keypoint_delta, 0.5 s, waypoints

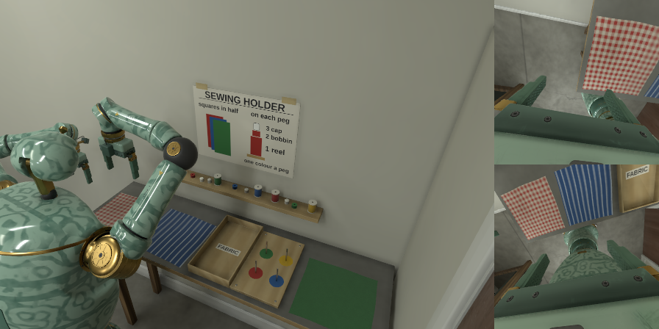R -418 585 889, 0 100 0, 88 0 -48, 110. L -714 768 1114, 0 100 0, 88 0 -48, 110. Base. Camera 1749, 0 53 85, 100 -1 0

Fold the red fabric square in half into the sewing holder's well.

R501500499500500501500500501 L501500499500500501500499501 B488534523
